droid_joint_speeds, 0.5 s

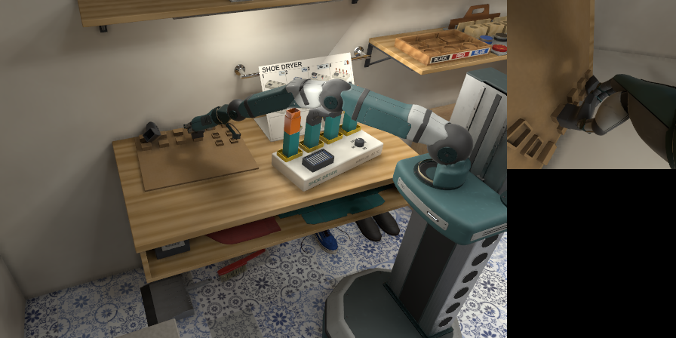R joints 48 73 46 1 -64, 607 -654 895, -3 -78 -62, 100 -4 0, 39, tips 15 21 124, 23 74 125, 6 74 125. Torso joints 628. Base. Camera 909 665 1751, -29 -73 -62, -93 36 1

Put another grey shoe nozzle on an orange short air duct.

[-0.15, -0.45, 0.43, 0.07, 0.05, 0.75, 0.000, -0.007, 0.003, 0.000, 0.004, 0.002, 0.001, 0.002, 0.000, 0.000, 0.000, 0.000, 0.000]
